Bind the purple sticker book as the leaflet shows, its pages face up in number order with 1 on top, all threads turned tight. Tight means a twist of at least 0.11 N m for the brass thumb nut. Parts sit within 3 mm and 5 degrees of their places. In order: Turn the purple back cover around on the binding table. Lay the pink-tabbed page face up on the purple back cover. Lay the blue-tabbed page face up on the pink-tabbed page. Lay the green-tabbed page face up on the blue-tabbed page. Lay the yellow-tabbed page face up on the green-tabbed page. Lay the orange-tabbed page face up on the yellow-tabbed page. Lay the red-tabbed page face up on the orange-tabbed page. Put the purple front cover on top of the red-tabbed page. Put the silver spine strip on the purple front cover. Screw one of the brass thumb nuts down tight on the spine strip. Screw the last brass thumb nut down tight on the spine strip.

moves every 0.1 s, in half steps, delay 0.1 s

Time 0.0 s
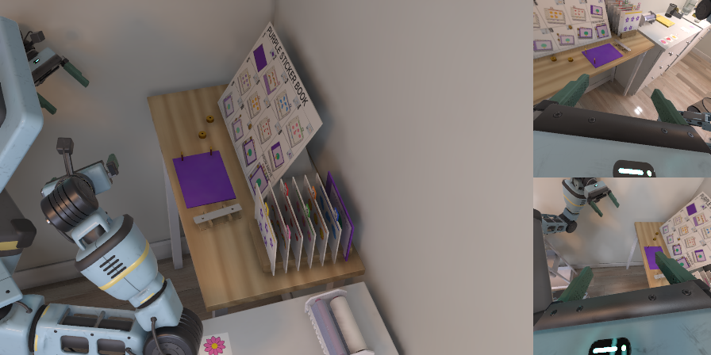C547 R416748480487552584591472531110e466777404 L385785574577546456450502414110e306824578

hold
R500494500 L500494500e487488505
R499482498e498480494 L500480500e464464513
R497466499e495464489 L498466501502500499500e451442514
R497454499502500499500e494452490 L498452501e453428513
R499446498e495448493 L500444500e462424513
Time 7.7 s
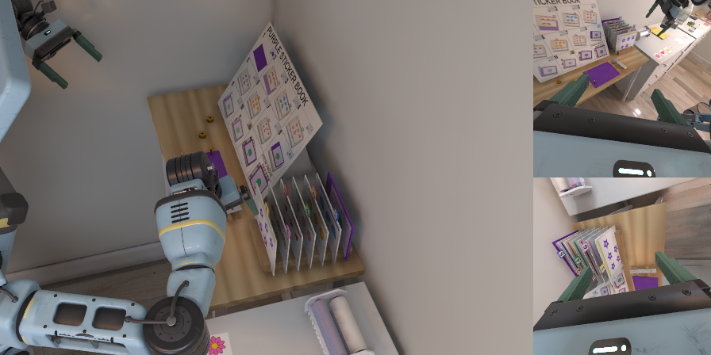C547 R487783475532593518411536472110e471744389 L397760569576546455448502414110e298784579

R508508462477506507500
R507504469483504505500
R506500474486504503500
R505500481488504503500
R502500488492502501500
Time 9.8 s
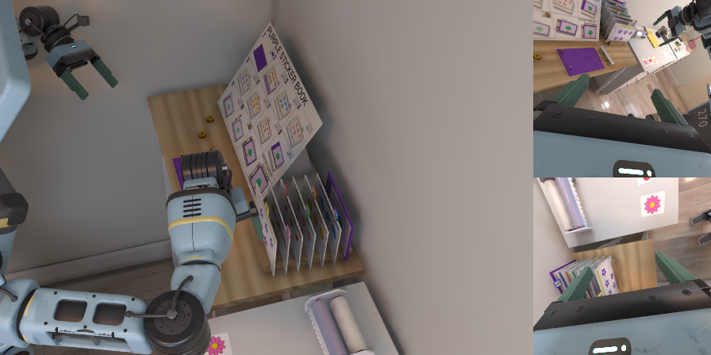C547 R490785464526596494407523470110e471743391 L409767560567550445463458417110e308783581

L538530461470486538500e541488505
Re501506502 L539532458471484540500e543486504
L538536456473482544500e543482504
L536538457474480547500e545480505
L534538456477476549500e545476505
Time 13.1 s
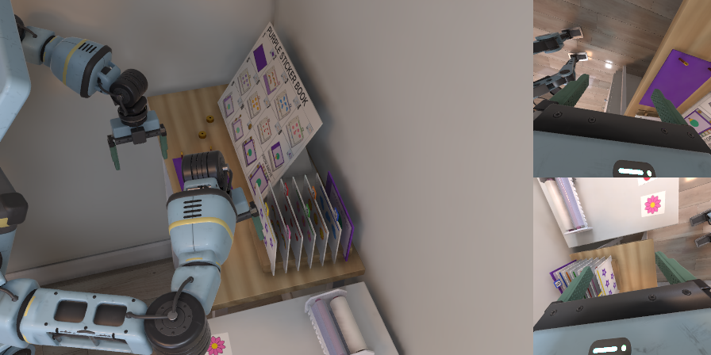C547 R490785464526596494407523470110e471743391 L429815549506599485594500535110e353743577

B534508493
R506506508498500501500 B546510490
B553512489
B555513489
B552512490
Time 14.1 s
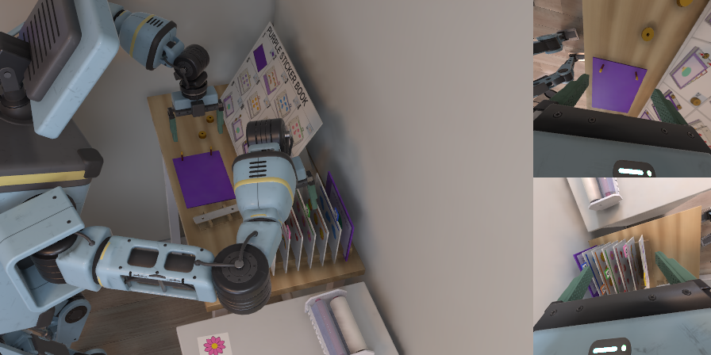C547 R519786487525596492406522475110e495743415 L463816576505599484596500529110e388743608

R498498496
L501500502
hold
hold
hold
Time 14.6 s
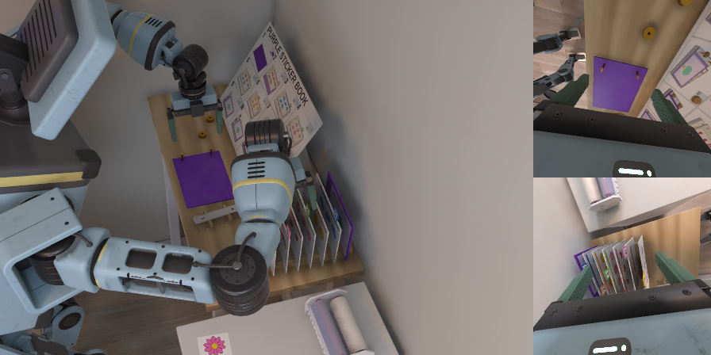C547 R518785486525596492406522475110e495743415 L462815575505599485596500529110e388743607

hold
hold
L499510498
L498522496500500500490
L495536493500502500500
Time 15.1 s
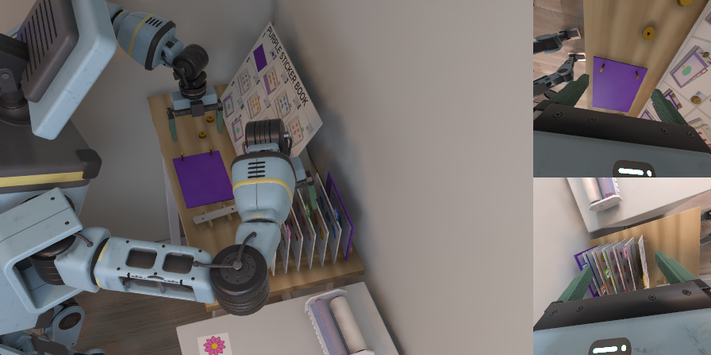C547 R518785486525596492406523475110e495743415 L462816575505599485596500530110e388743608

L495546493
L495550493
L497546497
L497540499
L500532500
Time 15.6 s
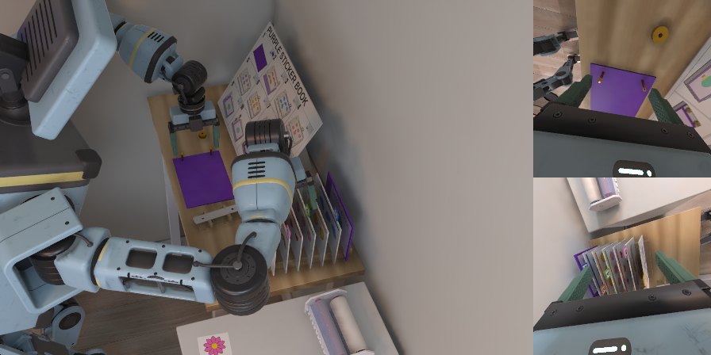C547 R518785486525596492406523475110e495743415 L461828573505599485596500529100e389750607

L500520500
L500510500
hold
hold
L500500500500500500476
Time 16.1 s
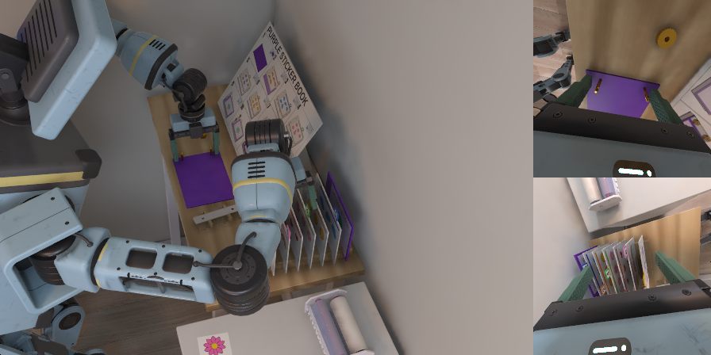C547 R518785486525596492406523475110e495743415 L461833573505599484596500529100e389752607

hold
hold
hold
hold
hold
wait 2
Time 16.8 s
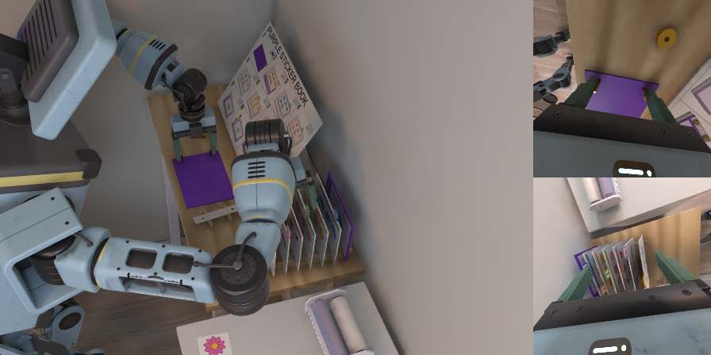C547 R518785486525596492406523475110e495743415 L461833573505599484596500529084e389752607

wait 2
L500492500
L500484500500502500500
L503476501500506500500
L505474502500512500500
L514478503500528500500
L521486504500544500500
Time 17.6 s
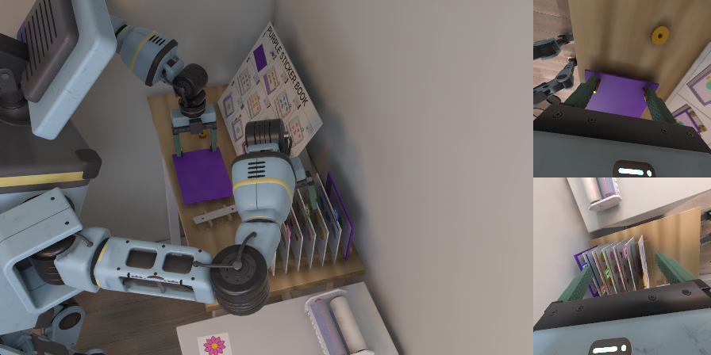C547 R518785486525596492406523475110e495743415 L461828574504599485597500524084e389750607

L527494502500558500500
L530498500500570500500
L533500495500576500500
L534502488500576500500
L534500482500578500500
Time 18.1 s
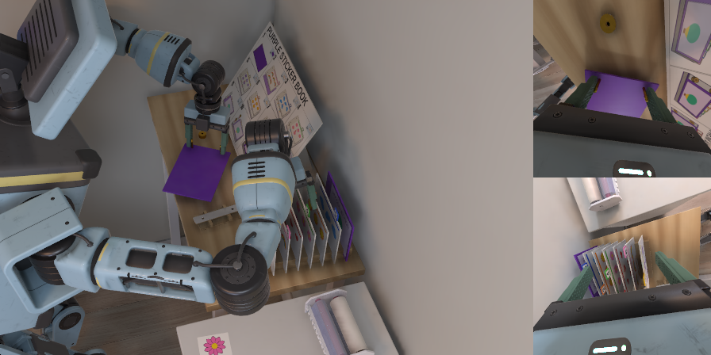C547 R518785486525596492406523475110e495743415 L469827574495599485594500467084e399753600

L531498476500578500500
L526500470500578500500
L523500467500578500500
L520500464500578500500
L515498463500578500500
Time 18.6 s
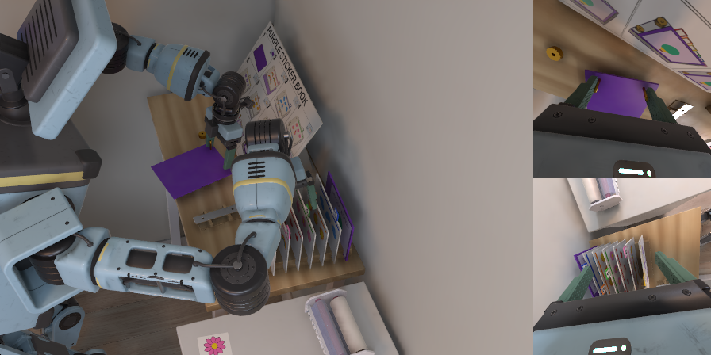C547 R518785486525596492406523475110e495743415 L477827567486599492547500412084e410755587

L508498462500574500500
L503500464501570502500
L500504470501558502500
L499508477498544501500
L499516487498526501500
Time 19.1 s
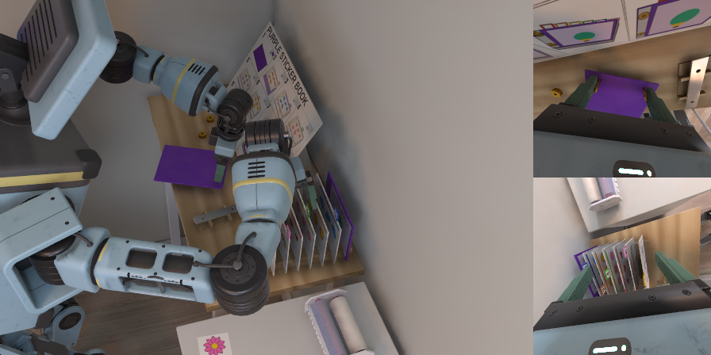C547 R518785486525596492406523475110e495743415 L479827557484599503482500402084e416755579

L498524496500512500500e502504495
L499524498
L499518498
hold
hold
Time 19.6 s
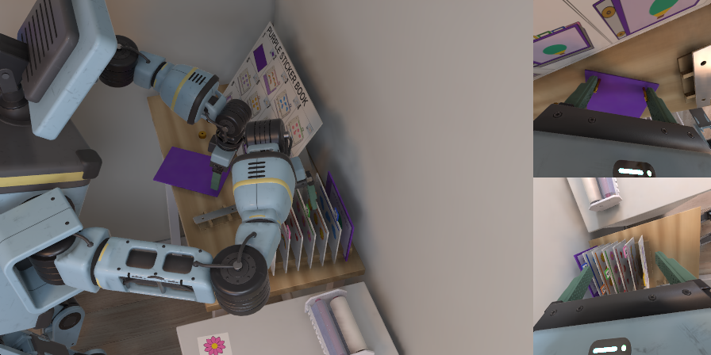C547 R518785486525596492406523475110e495744415 L478832555485599505469500405084e416757577

L500500500
hold
L500500500500500500516
hold
hold
hold
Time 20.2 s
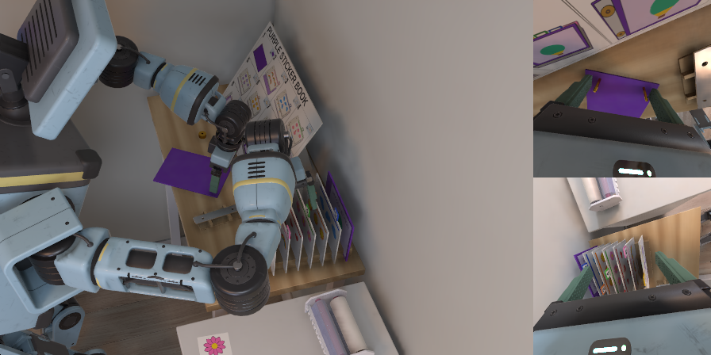C547 R518785486525596492406523475110e495744415 L478833555485599505469500405100e416757577

hold
R497492497501500497500 L500488500
R493488494502500495500 L500474500
R492494492 L501454502501502497500
R494504492500500500500 L498440505503504492500
R498510494499500503500 L489438515508514484500
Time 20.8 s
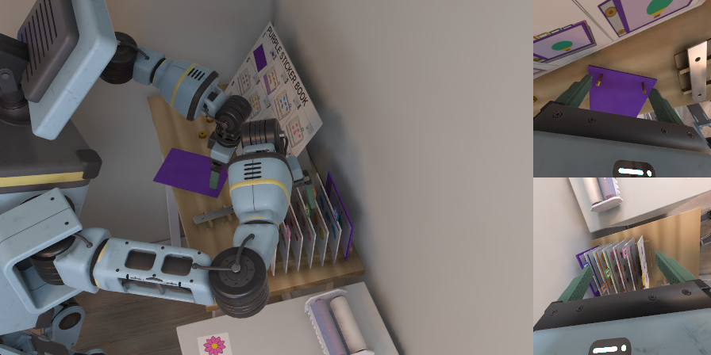C547 R517784485527596493406525475110e495743413 L478827555486599505468500405100e416754579

R499514498498500505460 L477444529512522476500
R498510501497500503460 L462456544516526472500
R498504501498500501460 L450466553520528470460
R500500500500500500460 L448478547517524473460
R500500500500500500461 L455486538512518478460
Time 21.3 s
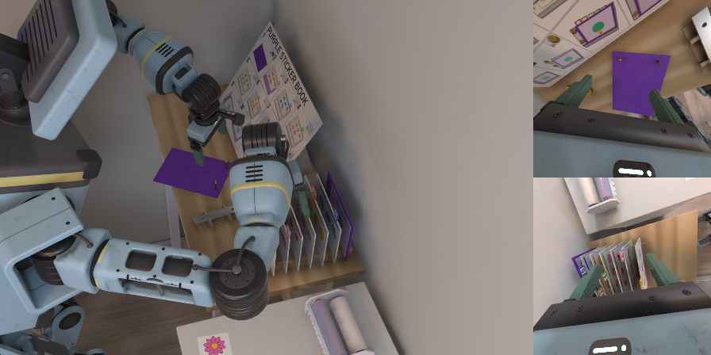C547 R516786485525596491406522475075e495744413 L471813564511598518453522415097e402740596

L472494522507510486460
L490498508505502496460
L498502501500500500460
L502500499
hold
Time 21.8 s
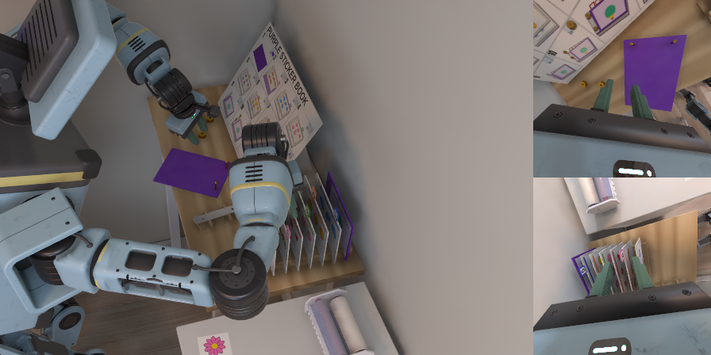C547 R516786485525596491406522475036e495744413 L464811570524594523449533420025e392737604

hold
hold
R503506501501500502481
R505514502
R508528503499498507500
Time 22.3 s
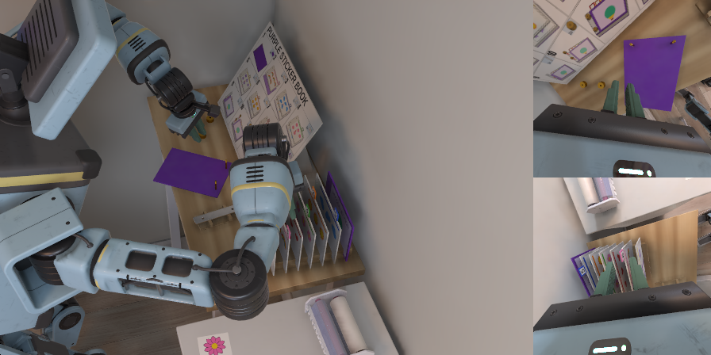C547 R517787485524597492406522475019e495744413 L464811570524594522449532420013e392738604

R509540505496496512500
R507550501494498518500
R506554498494498522500
R504550494496500521500
R502542495496500517500
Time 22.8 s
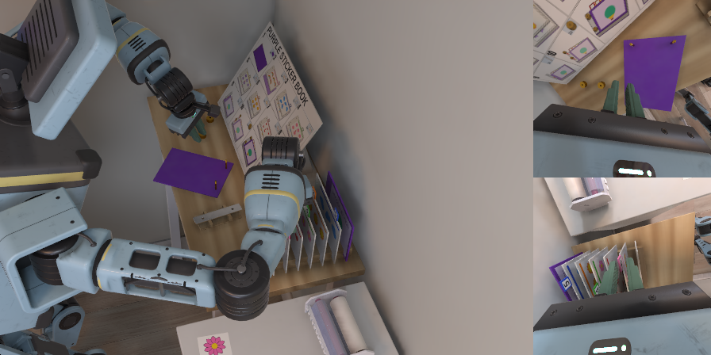C547 R519799485510599488404506472017e495749416 L464811570524594522449532420013e392738604

R501528497
R501514497499500503500
R501504497
hold
R500500500500500500483
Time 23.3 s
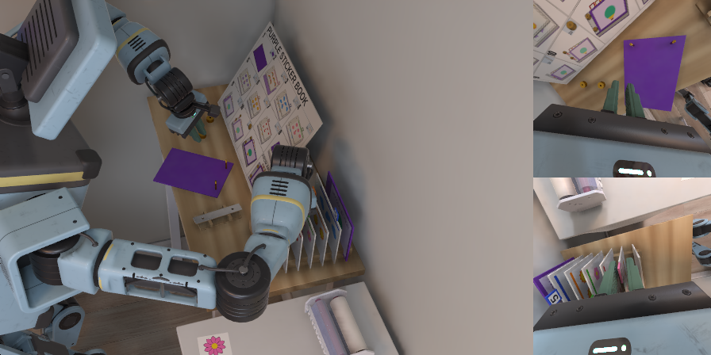C547 R519805484504599486404500472017e496752417 L464811570524594522449532420013e392738604

hold
hold
hold
hold
hold
R496500500e499492498
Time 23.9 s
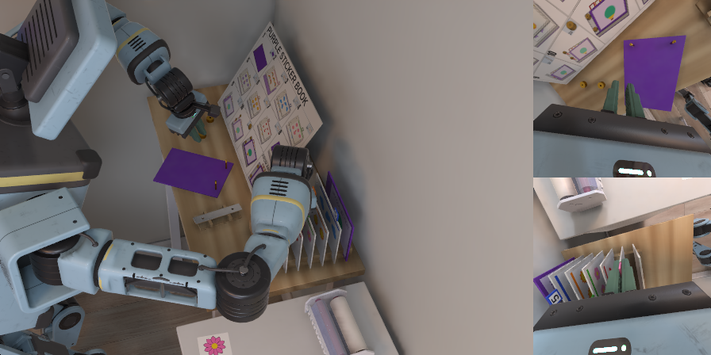C547 R519805484504599486404500473002e496752417 L464811570524594522449532420013e392738604

R490500498
R481500495
R475500493
R475498491
R478492494
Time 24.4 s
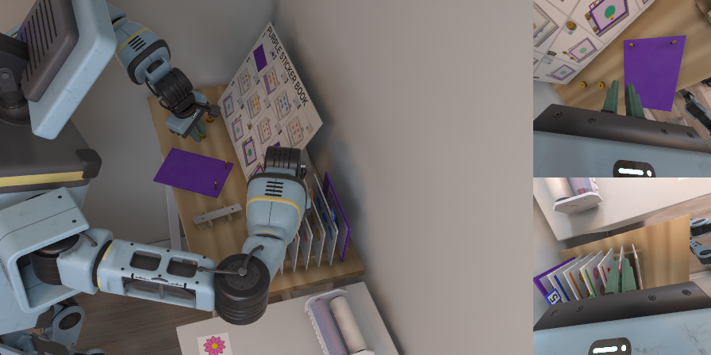C547 R516804483505599487404501473002e495751415 L464812570524594522449532420013e393737603

R485476495500498500500
R490454498501498497500
R488428496502498495500
R483406496504498488500
R476398495507500475500e493456477
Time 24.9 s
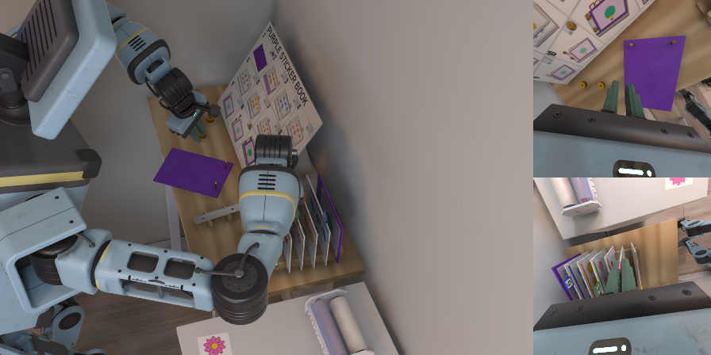C547 R512792482509599487404505472002e495748413 L464811570524594522449532420013e392737603

R469400493510502468500e489444472
R463412500515504463500e487444473
R461424516522508465500e490456487
R466440553538516476500
R469458588554522490500
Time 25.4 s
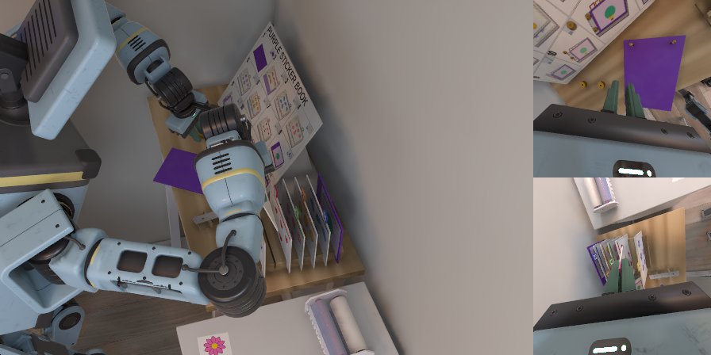C547 R503768484539592502410538481002e492735408 L464811570524594522449532420013e392737603

R469484613569530504500
R464508623578536515500
R457536615582536525500
R451558602582536531500
R447578582574532537500
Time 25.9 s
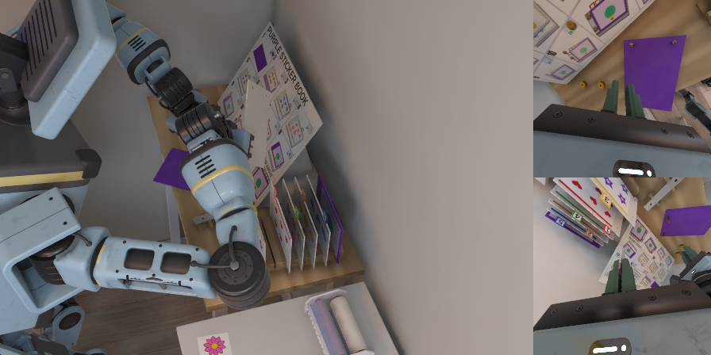C547 R492769514538578549409523534002e495740415 L464811570524594522449532420013e392737603

R443592567566528540500
R438600554559524543500
R433602543552520543500
R432602535548516543500
R432598530544514544500
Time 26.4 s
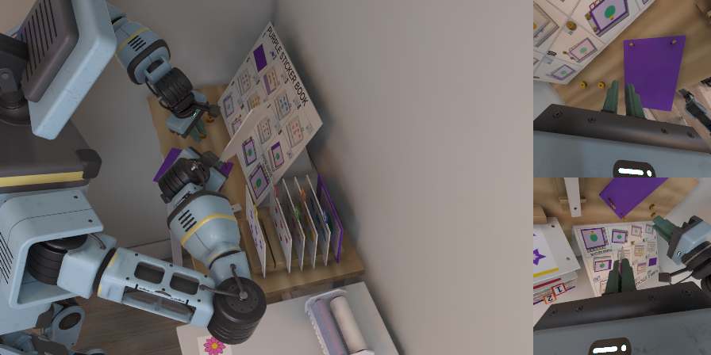C547 R476794530528553580423463552002e493770416 L464811570524594522449532420013e392737604

R430592529542512545500e437626489
R426584531542510545500e422622489
R421572533543508547500e404622492
R418558538545506551500e381622495
R412544545546504553500e360618506
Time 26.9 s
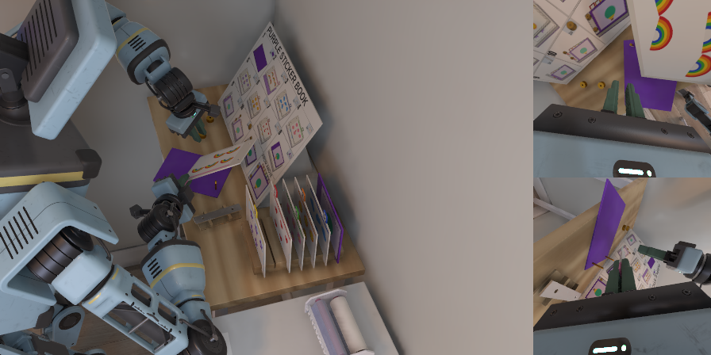C547 R456816539518527595456416532002e474805414 L464811570524594522449532420013e392737604

R404524555544502555500
R406506560540502555500
R423488560528504547500
R450484547516504534500
R478490526508504520500
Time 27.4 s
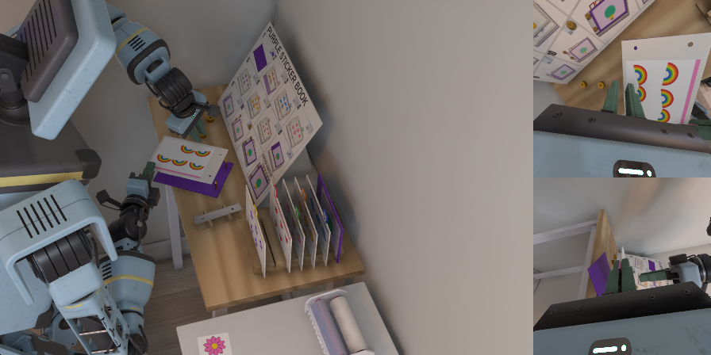C547 R433818555515500599502400500002e433830423 L464811570524594522449532420013e392737604

R496498510504502509500
R501500502502500504500
hold
hold
hold
R504502500
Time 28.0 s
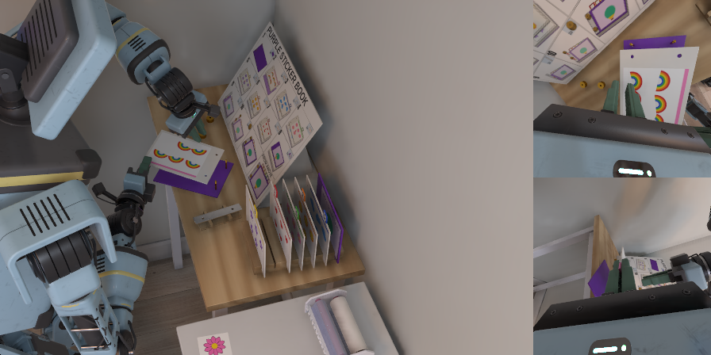C547 R432818557516499599509400497002e426832426 L464811570524594522449532420013e392737604

R511504500
R519508499
R523510497499498498500
R523510497
R518512497
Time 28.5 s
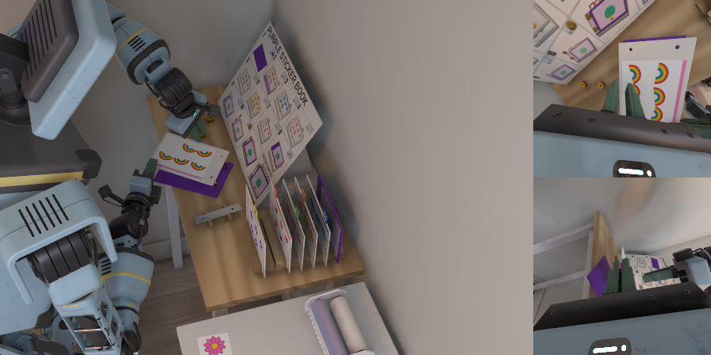C547 R436820556515499599508400498002e429831426 L464811570524594522449532420013e392738604

R510512498
R504512498
R500510500
R500510500
R500512500
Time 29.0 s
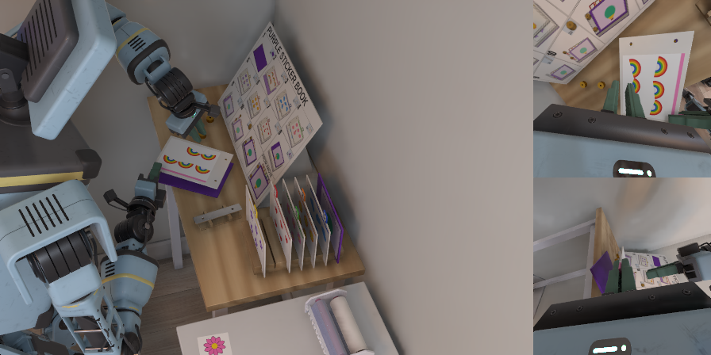C547 R438823556515499599507400497002e429831425 L464811570524594522449532420013e392737604

R500512500
R500508500
hold
R500504500
hold
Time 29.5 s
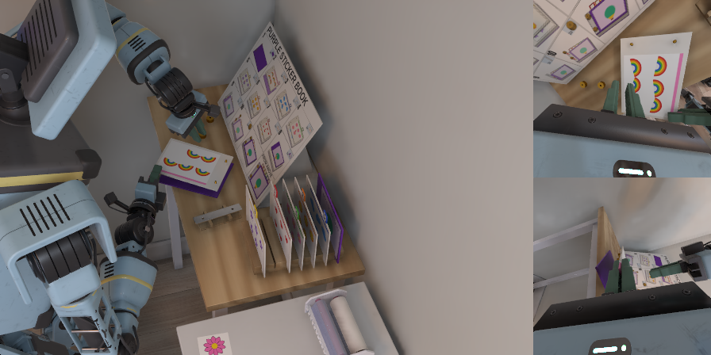C547 R438825556515499599507400497002e427832425 L464811570524594522449532420013e392737604

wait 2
R500504500
R500508500
R500514500
R500518500
R502516499
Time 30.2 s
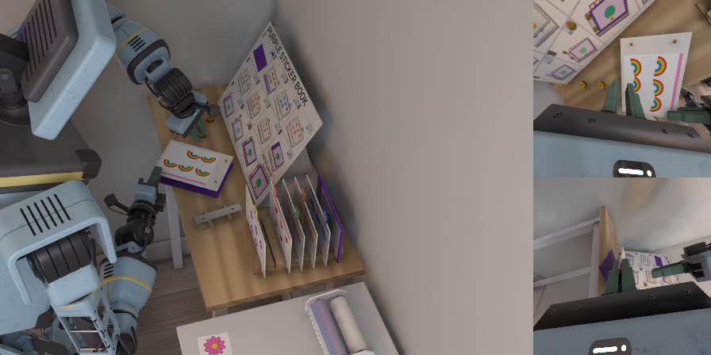C547 R438827556515499599506400498003e426832425 L464811570524594522449532420013e392737604

R502512499500500504510
R502508499500500504508
hold
hold
R498498501
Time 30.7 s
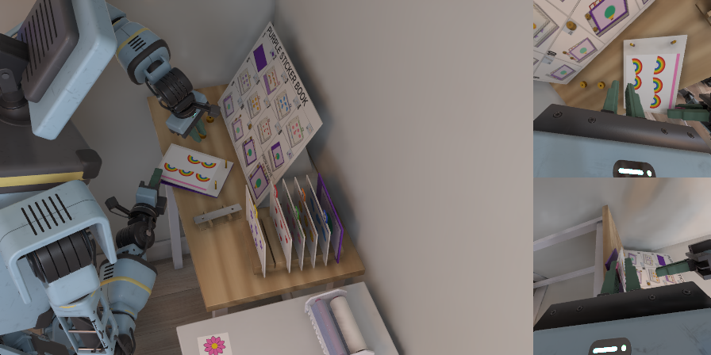C547 R438829556515499599507400498011e425832424 L464811570524594522449532420013e392738604

R490498496
R479498491
R463498483e475500482
R451494477
R451488475
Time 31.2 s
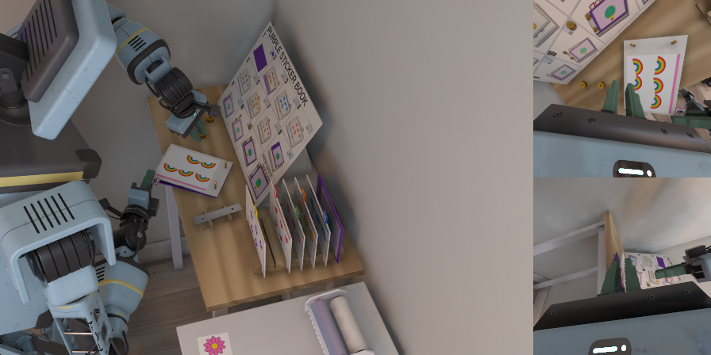C547 R432828553515499599508400498011e422832422 L464811570524594522449532420013e392737604

R458478476
R485464478499498492500
R517450478498496484500
R555442477493496473500
R584440474487496462500
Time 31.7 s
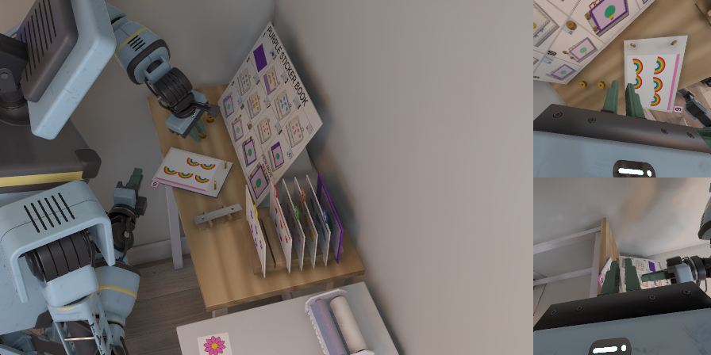C547 R428819547513500599499400500011e423831416 L464811570524594522449532420013e392737604

R601440471477498455500e674432491
R605442472468498455525e666410492
R603446471463498453500e640402494
R601450467459498452500e618396492
R598454464454496452500e598392492
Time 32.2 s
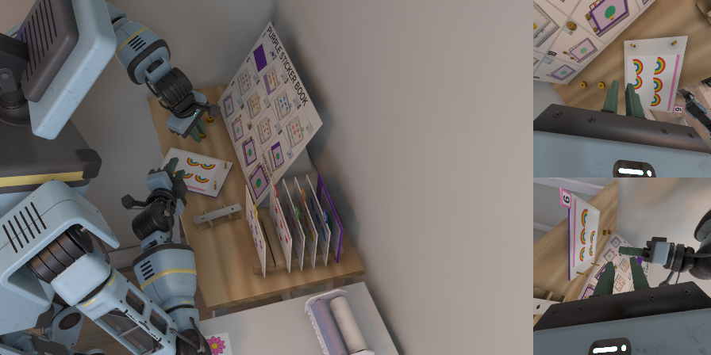C547 R456803538515521597458413525035e466811413 L464811570524594522449532420013e392737603

R599454463453494450500e588382492
R599458461449490450500e575374493
R599460457444488449500e560372493
R603458451440484449500
R609464444432480450500
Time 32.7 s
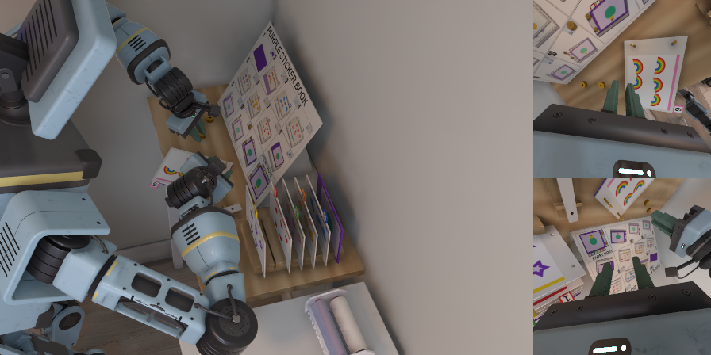C547 R483792527527555579422463551036e489778411 L464811570524594522449532420013e392737603

R609468440427474454500
R610474435420470459500
R611480433417466467500
R613486432417462478500
R611492433419458488500
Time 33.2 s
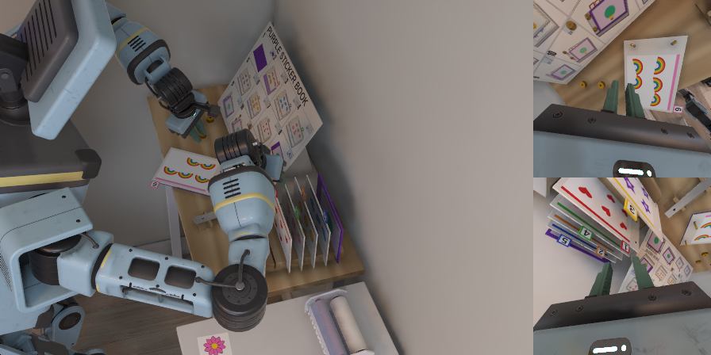C547 R514785509538586535408529528036e495754413 L464811570524594522449532420013e393737603

R610496435425458496500e508458544
R598506444439462504500e506468545
R579518456456468509500
R553530472473476513500
R527534487486488512500
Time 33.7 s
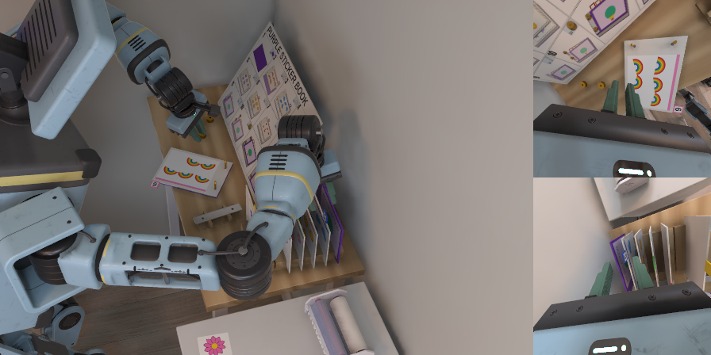C547 R539786494530595496407528478036e496745423 L464811570524594522449532420013e392737603

R509526496494496507500
hold
R500504500
hold
hold
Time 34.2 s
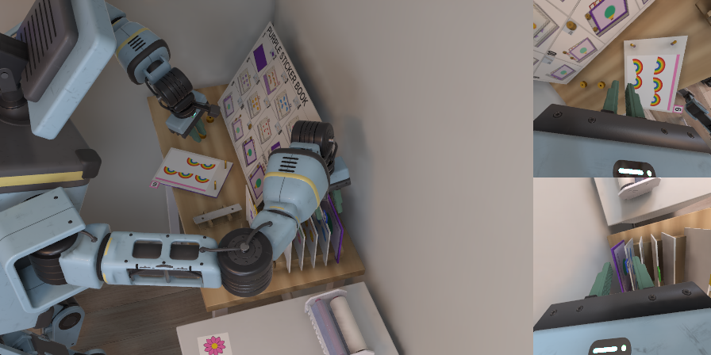C547 R541790493525596493406522473036e497747426 L464811570524594522449532420013e392737603

R500512500498500505481
R501524497496502512500
R502540495495502519500
R502550490493502525500
R501550491494502522500
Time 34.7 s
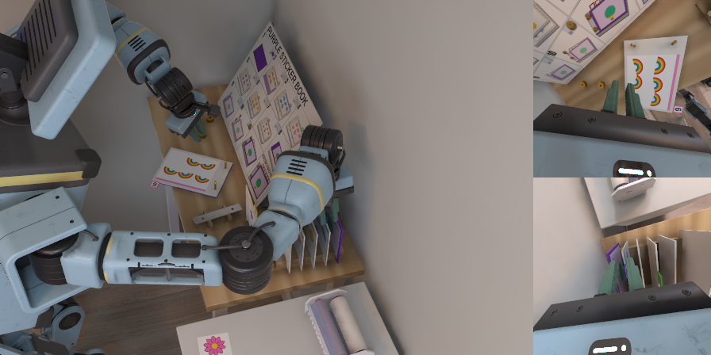C547 R542797492514598489404511473017e497749429 L464811570524594522449532420013e392737603

R501542493496502517500
R501528497
R499514498499500503500
hold
hold
